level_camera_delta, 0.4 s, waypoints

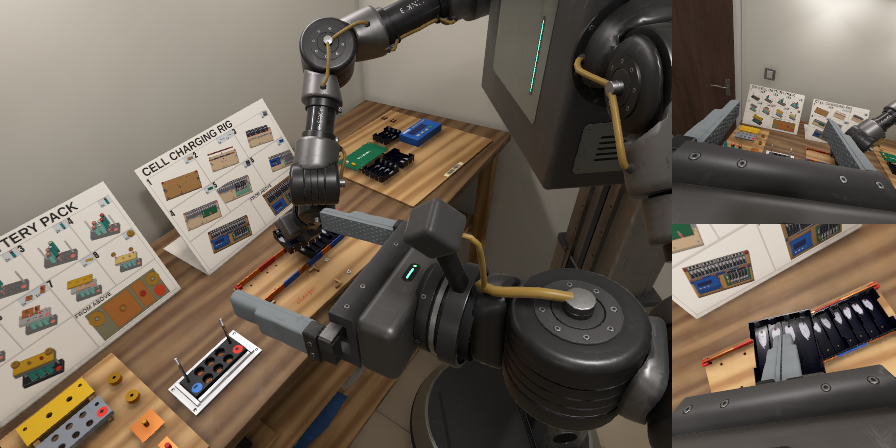R -164 661 788, -37 79 50, 81 0 59, 0. L -60 254 268, -85 7 53, 53 5 84, 110. Base. Camera 759, -6 63 77, 99 10 0

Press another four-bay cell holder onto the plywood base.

R480519479499477500500 L500500500 B500500500
